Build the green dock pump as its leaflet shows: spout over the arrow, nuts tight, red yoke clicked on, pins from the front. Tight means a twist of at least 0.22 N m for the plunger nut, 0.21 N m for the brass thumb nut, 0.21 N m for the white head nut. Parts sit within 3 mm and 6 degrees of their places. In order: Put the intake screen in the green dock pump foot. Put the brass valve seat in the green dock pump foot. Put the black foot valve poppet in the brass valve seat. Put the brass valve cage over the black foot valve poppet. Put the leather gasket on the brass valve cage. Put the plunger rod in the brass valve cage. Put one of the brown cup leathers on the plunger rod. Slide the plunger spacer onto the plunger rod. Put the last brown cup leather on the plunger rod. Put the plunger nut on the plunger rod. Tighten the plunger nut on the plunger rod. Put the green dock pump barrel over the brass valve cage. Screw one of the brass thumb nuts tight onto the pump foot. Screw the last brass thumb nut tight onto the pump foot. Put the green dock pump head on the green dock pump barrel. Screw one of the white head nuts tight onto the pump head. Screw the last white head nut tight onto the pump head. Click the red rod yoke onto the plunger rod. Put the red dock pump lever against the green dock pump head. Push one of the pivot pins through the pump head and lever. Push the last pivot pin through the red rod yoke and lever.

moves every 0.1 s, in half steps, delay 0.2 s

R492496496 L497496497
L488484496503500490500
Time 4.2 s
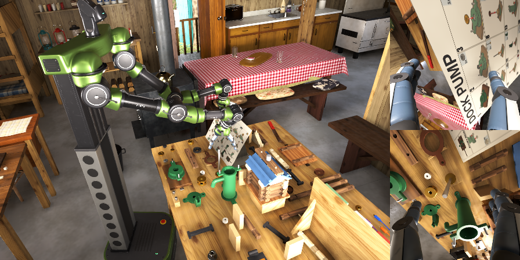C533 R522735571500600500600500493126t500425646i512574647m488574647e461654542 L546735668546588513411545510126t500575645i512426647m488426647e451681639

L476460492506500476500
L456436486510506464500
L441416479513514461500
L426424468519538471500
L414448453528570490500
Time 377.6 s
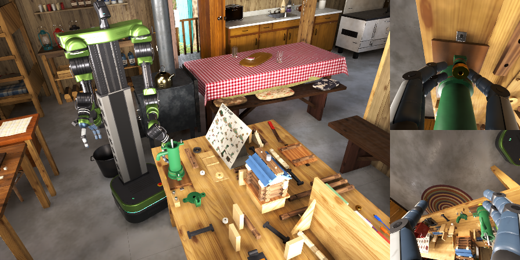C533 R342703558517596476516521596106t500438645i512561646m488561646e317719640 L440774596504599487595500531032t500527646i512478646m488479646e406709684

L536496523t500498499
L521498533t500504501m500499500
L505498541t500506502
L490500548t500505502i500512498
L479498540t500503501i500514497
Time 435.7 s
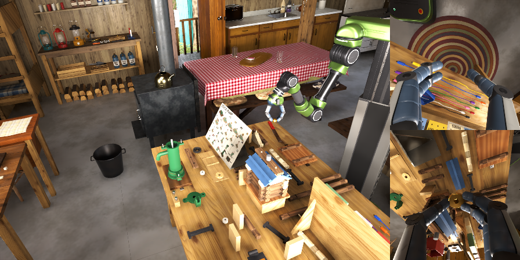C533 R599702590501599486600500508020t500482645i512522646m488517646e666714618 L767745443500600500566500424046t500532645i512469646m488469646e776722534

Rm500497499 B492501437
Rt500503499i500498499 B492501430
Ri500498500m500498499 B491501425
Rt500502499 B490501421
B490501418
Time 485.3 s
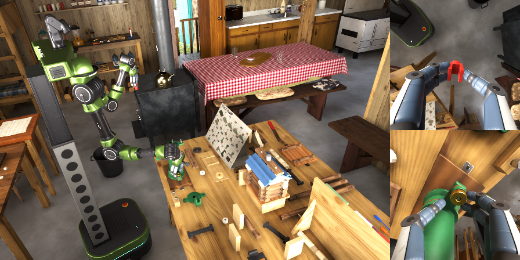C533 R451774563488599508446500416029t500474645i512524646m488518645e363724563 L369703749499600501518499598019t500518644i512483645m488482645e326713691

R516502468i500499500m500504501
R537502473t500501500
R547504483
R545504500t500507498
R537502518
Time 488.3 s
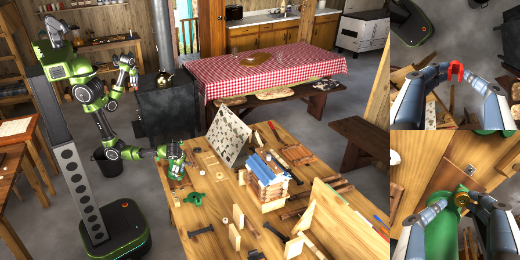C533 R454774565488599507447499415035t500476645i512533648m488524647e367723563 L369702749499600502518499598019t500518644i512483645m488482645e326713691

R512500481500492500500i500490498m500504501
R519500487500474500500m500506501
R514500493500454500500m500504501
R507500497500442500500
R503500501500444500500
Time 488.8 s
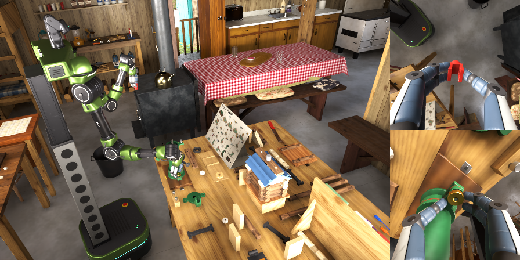C533 R453774562487599506455500410029t500476645i512523647m488522646e368723562 L368703749499600501518499598019t500518644i512483645m488482645e326713692

R498500501500462500500
R496500501i500496499
hold
hold
Ri500497499
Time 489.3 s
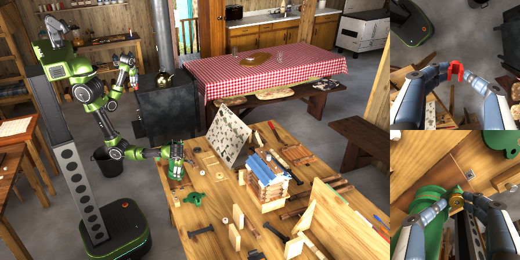C533 R454774562486599503478500402029t500476645i512522646m488522646e373722561 L368703749499600501518499598019t500518644i512483645m488482645e326713691

R496500501
Rt500505501i500499500m500496501
Rt500505500i500500501
Rt500505500i500500501m500496500
Rt500503499i500497499m500498499
Rt500509496i500491497m500492497
Rt500517493i500484495m500486495
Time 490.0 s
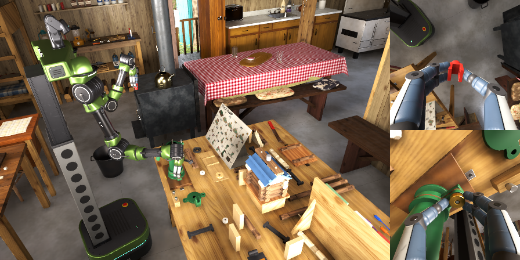C533 R454774562486599503479500402025t500480646i512523647m488520647e373722561 L368703749499600501518499598019t500518644i512483645m488482645e326713691

Rt500523488i500479492m500480492
Rt500522489i500479492
Rt500521490m500482493
Rt500514495i500484495m500487496
Rt500517493i500482494m500485495
Rt500520491i500480493m500483493
Rt500522489i500479492m500481492
Rt500517493i500482494m500485494
Ri500483494
R498498501500506500500t500520491i500480493m500483493
R497498499500522500500t500521490i500479492m500482493
R497498499500536500500
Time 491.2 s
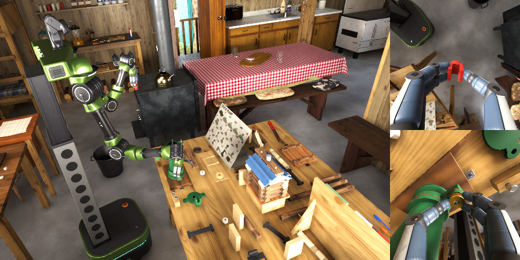C533 R453774562486599503479500402018t500484644i512521646m488517646e373722561 L368703749499600501518499598019t500518644i512483645m488482645e326713691

R497498499500548500500
R499498498500552500500m500484493
R499498498501554497500t500520491m500486494
R499498498501550497500m500489495
R499498498499540498500
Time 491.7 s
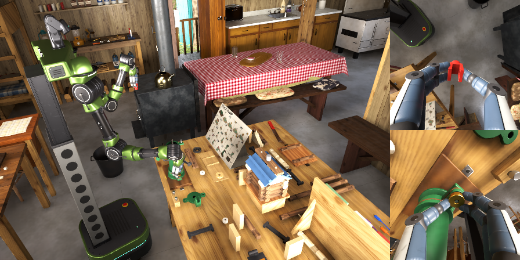C533 R453774562487599506456499410016t500484644i512521646m488513645e369723562 L368703749499600501518499598019t500518644i512483645m488482645e326713691

R499498496500530500500t500519491m500491496
R499498496500524500500
R499498496500522500500
R499498496500520500500
R499498496500524500500
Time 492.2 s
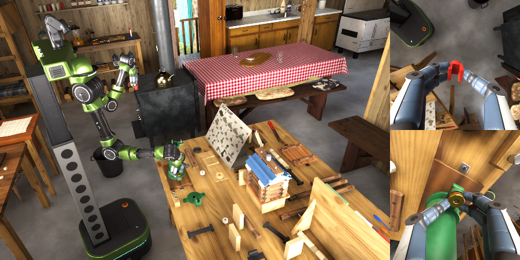C533 R453774562489599509435500424017t500483644i512521646m488513645e364724563 L368703749499600501518499598019t500518644i512483645m488482645e326713692

R499498496500534500500
R499498496500540500500
R499498496500536500500
R496498495500530500500
R496498495500524500500
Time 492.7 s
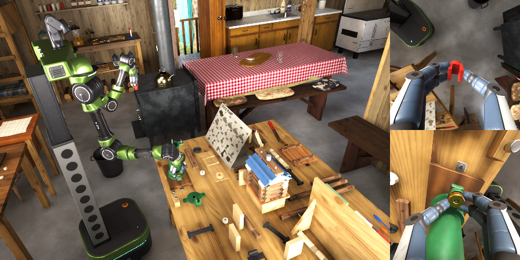C533 R454774562491599510423499437017t500483644i512521646m488513645e361724564 L368703749499600501518499598019t500518644i512483645m488482645e326713691

R496498495500522500500
R496498495500520500500
R496498495500520500500
R496498495500520500500
R497498499500500500500
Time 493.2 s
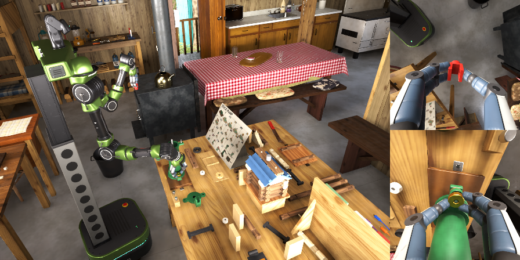C533 R454774562492599512414499448017t500483644i512521646m488513645e358724564 L368703749499600501518499598019t500518644i512483645m488482645e326713691

hold
hold
Rt500522491m500491497
hold
Rt500520491i500480492m500492497
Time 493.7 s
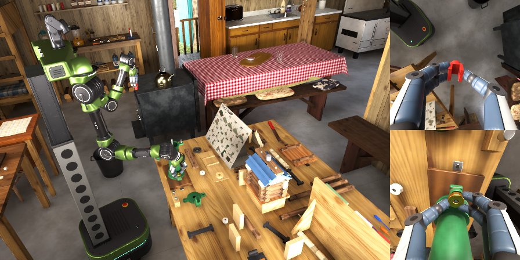C533 R454774562493599512414500449017t500482644i512521646m488513645e358724564 L368703749499600501518499598019t500518644i512483645m488482645e326713691

Rt500510496i500490497m500496498
Rt500499500i500499500m500500499
Rt500498500i500501500m500501500
Rt500497500i500503500m500503500
Rt500497500i500504500m500504500
Rt500494500i500506500m500510501
Rt500493501i500504500m500510501
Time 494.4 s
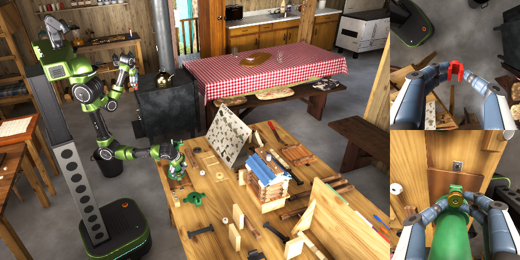C533 R454774562493599512414499449023t500479644i512523646m488515645e358724564 L368703749499600501518499598019t500518644i512483645m488482645e326713691

Rt500495501i500501500m500508501
hold
hold
hold
R502466495t500495500i500505500m500506500
R506436487497496499500t500494500i500506500m500507500
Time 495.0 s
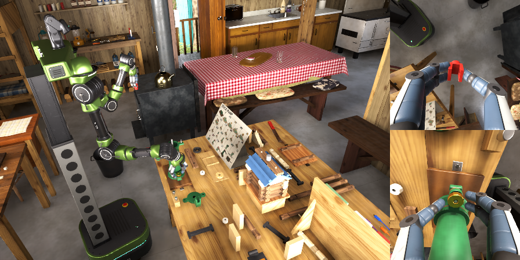C533 R454774562492599512414499449037t500472645i512527646m488526646e358724564 L368703749499600501518499598019t500518644i512483645m488482645e326713691

R520420473489478493500
R531430458475454490500t500497500
R549450441460426485500
R565466427450404480500
R578474418445390478500
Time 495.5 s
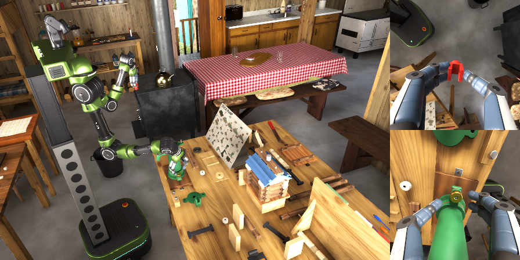C533 R458762557496600500425497434049t500466645i512533646m488532646e364723563 L368703749499600501518499598019t500518644i512483645m488482645e326713691

R586476410442384475500
R592472408442382475500
R592470410442380477500
R591468413443378479500
R587468414444376482500
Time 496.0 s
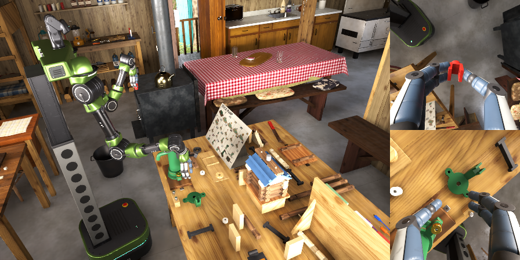C533 R473758541521594471479475405049t500466645i512533646m488533646e375721560 L368703749499600501518499598019t500518644i512483645m488482645e326713691

R581472419448376485500
R572474424449374489500
R560480431452374492500
R545486436454372498500
R528494443458370501500
